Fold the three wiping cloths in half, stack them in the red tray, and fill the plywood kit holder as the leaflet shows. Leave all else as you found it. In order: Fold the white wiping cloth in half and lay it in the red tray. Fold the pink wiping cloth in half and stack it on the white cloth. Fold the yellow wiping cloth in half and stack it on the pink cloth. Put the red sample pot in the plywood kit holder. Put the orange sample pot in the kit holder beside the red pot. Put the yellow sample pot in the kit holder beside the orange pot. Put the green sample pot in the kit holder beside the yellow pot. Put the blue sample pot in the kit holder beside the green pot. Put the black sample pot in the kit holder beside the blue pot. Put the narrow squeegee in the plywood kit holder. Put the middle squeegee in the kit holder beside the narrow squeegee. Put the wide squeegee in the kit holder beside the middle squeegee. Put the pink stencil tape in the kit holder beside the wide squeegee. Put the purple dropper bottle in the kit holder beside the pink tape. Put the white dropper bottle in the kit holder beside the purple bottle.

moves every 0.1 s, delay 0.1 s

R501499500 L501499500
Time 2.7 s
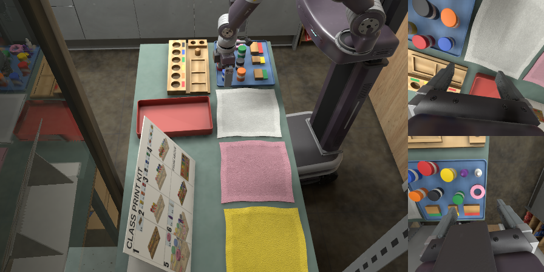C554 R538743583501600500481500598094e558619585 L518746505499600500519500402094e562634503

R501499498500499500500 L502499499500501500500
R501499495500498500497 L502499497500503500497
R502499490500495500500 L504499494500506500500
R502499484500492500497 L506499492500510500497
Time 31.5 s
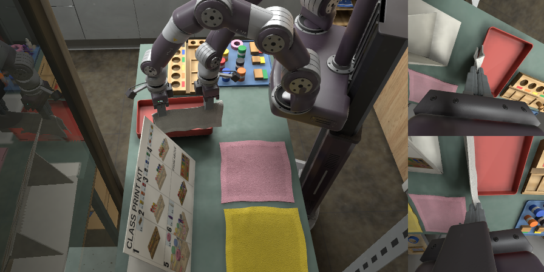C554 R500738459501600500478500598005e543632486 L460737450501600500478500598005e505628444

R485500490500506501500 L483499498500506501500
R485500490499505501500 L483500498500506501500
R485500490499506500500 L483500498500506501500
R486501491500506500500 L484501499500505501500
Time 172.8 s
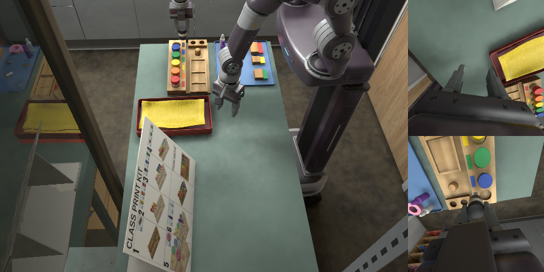C554 R473751580501600500400501497036e519642572 L518737453500600500417500556050e550618460

R484520502
R493517500
R499511499
R501505499
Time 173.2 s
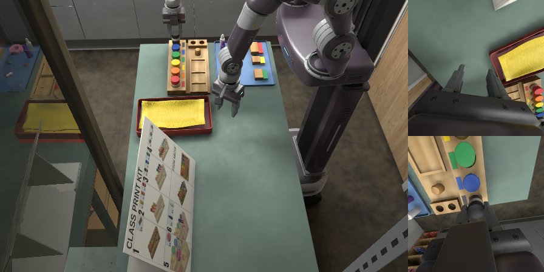C554 R468759581500600500400500497036e516650573 L518737453500600500417500556050e550618460

hold
R501499500
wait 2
R502501500
R503503501
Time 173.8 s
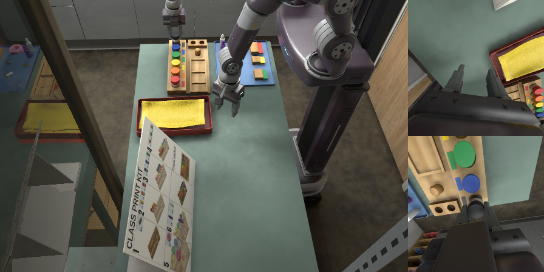C554 R468759581500600500400500497036e516651573 L518737453500600500417500556050e550618460

R502504501
R501504501
R501504500
R501504500
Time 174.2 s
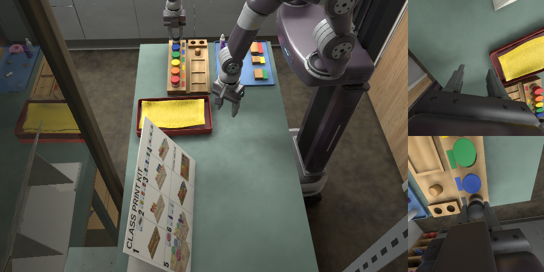C554 R469761582500600500400500497036e515652573 L518737453500600500417500556050e550618460

R501504499
R501504500
R501504500
R501503500
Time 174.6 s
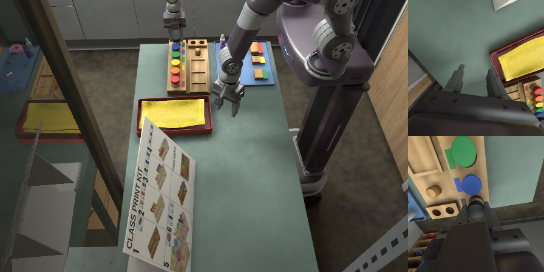C554 R469764581500600500400500497036e515654573 L518737453500600500417500556050e550618460

R501504500
R501504500
R501504500
R501504500
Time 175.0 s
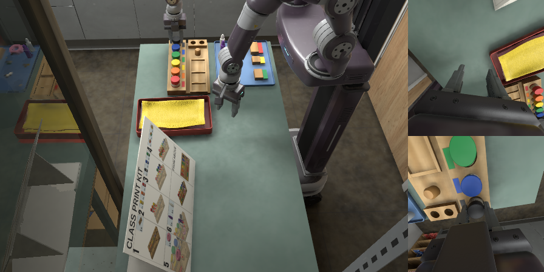C554 R469766582500600500400500497036e514656573 L518737453500600500417500556050e550618460

R501499500
hold
hold
hold
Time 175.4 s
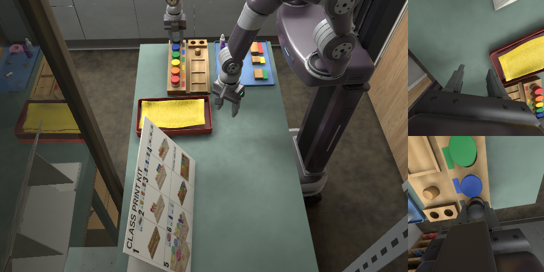C554 R469766582500600500400500497036e514656573 L518737453500600500417500556050e550618460

hold
hold
R501499500500500500512
hold
hold
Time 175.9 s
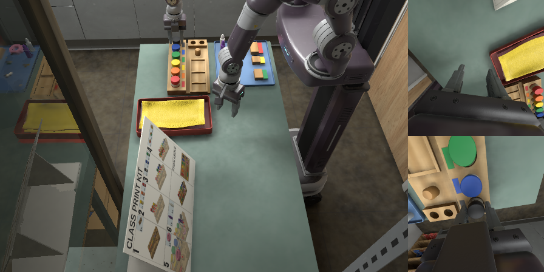C554 R469766582500600500400500497048e514656573 L518737453500600500417500556050e550618460

hold
R501499499
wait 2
R501498500
R501495500
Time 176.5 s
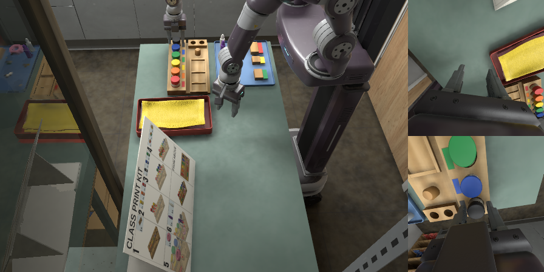C554 R469766581500600500400500497048e514656573 L518737453500600500417500556050e550618460

R501490500
R501481500499500500500
R503473499
R511468497
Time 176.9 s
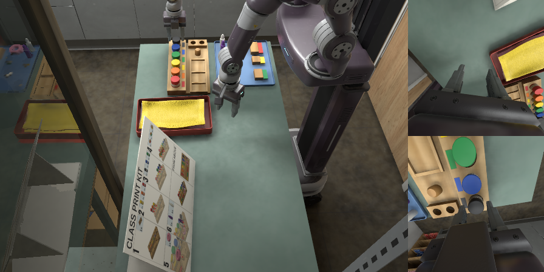C554 R469759581500600500400500497048e516650573 L518737453500600500417500556050e550618460

R520468494
R528473492
R533480490
R537488489
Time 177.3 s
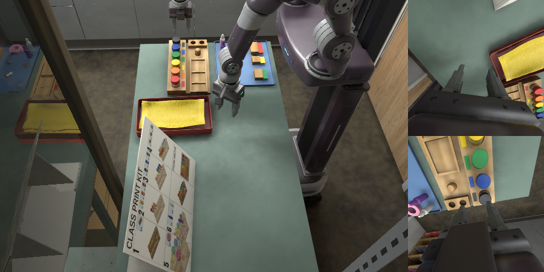C554 R479748578499600500400499497048e523636571 L518737453500600500417500556050e550618460

R539495488
R539499488
R539500488
R540500488500500499500
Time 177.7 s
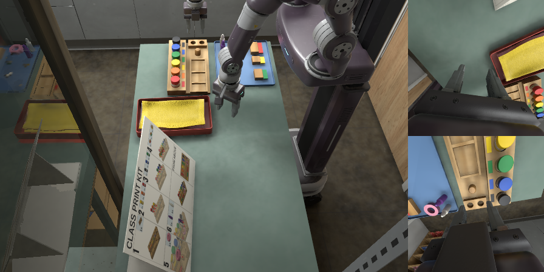C554 R495747573499600500400499497048e530628569 L518737453500600500417500556050e550618460

R540500488
R539500488
R539500488
R539501489
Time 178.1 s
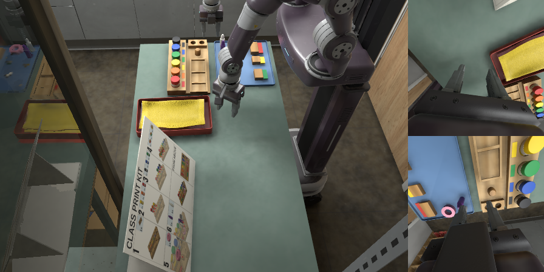C554 R511747567500600500400500497048e536624566 L518737453500600500417500556050e550618460

R540502489
R539502488
R538504488
R534513490
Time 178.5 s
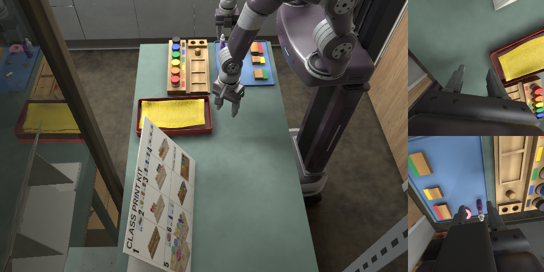C554 R527748562500600500400500497048e540622562 L518737453500600500417500556050e550618460

R529523492
R522526493
R517524495
R511517497
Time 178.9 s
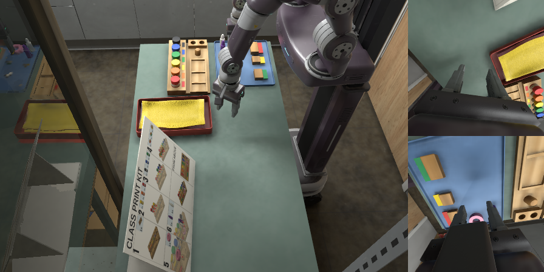C554 R537758559500600500400500497048e547632560 L518737453500600500417500556050e550618460

R507511498
hold
hold
hold
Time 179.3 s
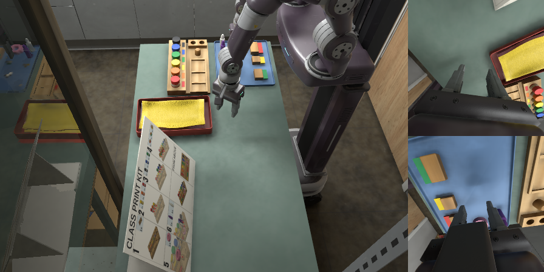C554 R538761559500600500400500497048e549635559 L518737453500600500417500556050e550618460

hold
R501500500 B496501500
B483502500
B468504500
B458505500
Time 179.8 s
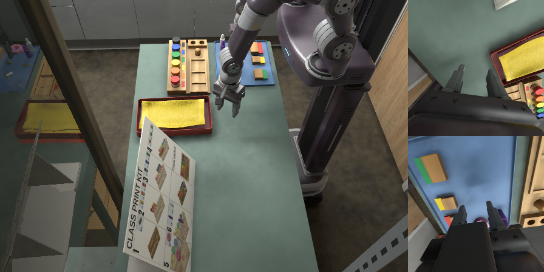C554 R541762559501600500400501497048e556635559 L521737453501600500417501556050e557618460

B457505500
B466504500
B482502500
hold
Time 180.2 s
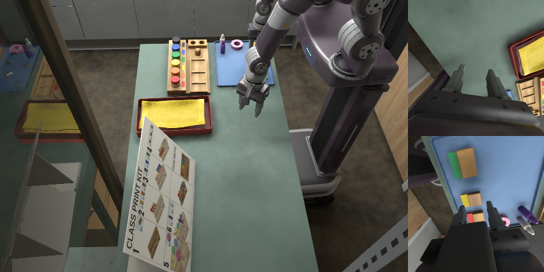C554 R561761558499600499400499497048e570635559 L541736452499600500417499556050e571618459

hold
hold
hold
hold
